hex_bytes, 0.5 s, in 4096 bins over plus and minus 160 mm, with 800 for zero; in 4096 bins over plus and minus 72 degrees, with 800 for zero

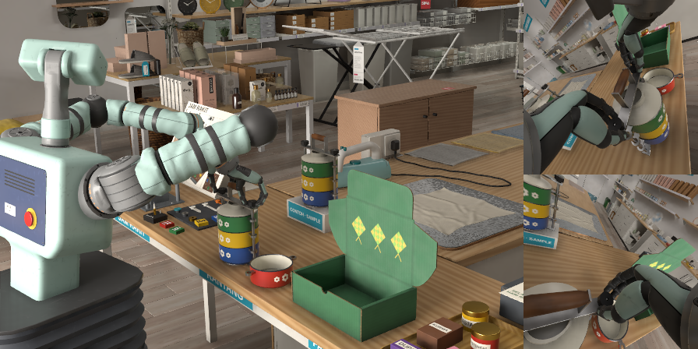R -47 625 1823, 3 98 20, 99 0 -16, 21, tips 11 22 104, 18 56 105, 3 55 105. L -131 626 1940, -2 98 -21, -100 0 9, 22, tips 15 -20 105, 18 -55 105, 3 -54 106. Base. Camera 812, -1 29 96, 100 4 0

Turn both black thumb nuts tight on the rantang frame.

8008008008078037E2A178067C280380282E8027FF8458027FD7FD7FE8078017DD9AB7F18338018017C38017FF7A97FF800800800
